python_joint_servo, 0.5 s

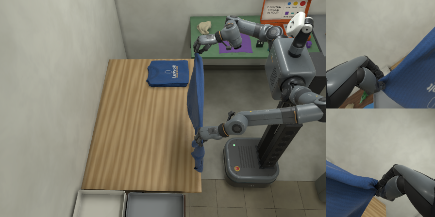R joints 64 54 -41 133 32 -97 71, 556 -76 658, 44 1 -90, 90 2 44, 0, tips 15 39 124, 24 52 125, 6 50 126, -13 48 121. L joints 21 133 -33 122 94 -17 37, 549 448 571, 25 0 -97, -97 -2 -25, 2, tips 14 -36 124, 24 -54 125, 6 -55 126, -13 -47 121. Torso joints 897. Base. Camera 655 1104 1758, 6 -58 -81, -100 -4 -5
right.servo_j([1.112, 0.936, -0.717, 2.319, 0.559, -1.700, 1.240])
right.gripper.move(0.000)
right.move_thumb(0.015, 0.039, 0.124)
right.move_index(0.024, 0.052, 0.125)
right.move_middle(0.006, 0.050, 0.126)
right.move_ring(-0.013, 0.048, 0.121)
left.servo_j([0.375, 2.322, -0.579, 2.130, 1.633, -0.298, 0.644])
left.gripper.move(0.002)
left.move_thumb(0.014, -0.036, 0.124)
left.move_index(0.024, -0.054, 0.125)
left.move_middle(0.006, -0.055, 0.126)
left.move_ring(-0.013, -0.047, 0.121)
torso.move(0.897)
base.move(0.000, 0.000, 0.000)

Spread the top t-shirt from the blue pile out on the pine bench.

right.servo_j([1.042, 0.933, -0.764, 2.321, 0.508, -1.655, 1.252])
right.gripper.move(0.001)
right.move_thumb(0.021, 0.070, 0.110)
right.move_index(0.023, 0.034, 0.117)
right.move_middle(0.006, 0.040, 0.120)
right.move_ring(-0.013, 0.047, 0.121)
left.servo_j([0.298, 2.236, -0.585, 2.105, 1.386, -0.280, 0.815])
left.gripper.move(0.000)
left.move_thumb(0.020, -0.067, 0.110)
left.move_index(0.023, -0.036, 0.117)
left.move_middle(0.006, -0.043, 0.120)
left.move_ring(-0.012, -0.047, 0.121)
